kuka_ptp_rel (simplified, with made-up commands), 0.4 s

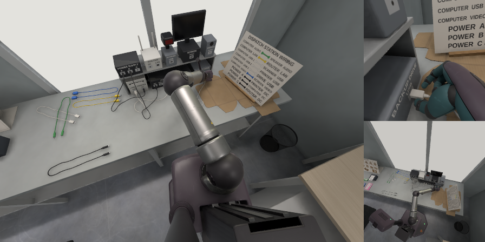R joints -22 77 -45 70 -16 5 133, 790 -111 39, 67 12 -74, 18 -98 0, 14, tips 16 27 124, 15 67 125, 6 44 67, -10 41 59, -22 39 53. Torso joints 685. Base. Head -6 61. Camera 9 147 753, 48 -5 -87, -11 -99 0

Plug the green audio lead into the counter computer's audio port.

PTP_REL {A1 -1.88, A2 -4.97, A3 -0.69, A4 8.05, A5 -1.13, A6 -4.30, A7 -1.74}
GRIP(12.1)
SET_thumb({thumb_x -0.1, thumb_y 1.8, thumb_z -0.2})
SET_middle({middle_x 0.1, middle_y -0.9, middle_z 4.0})
SET_ring({ring_x 0.2, ring_y -0.1, ring_z 3.7})
SET_little({little_x -0.4, little_y 0.2, little_z 3.6})
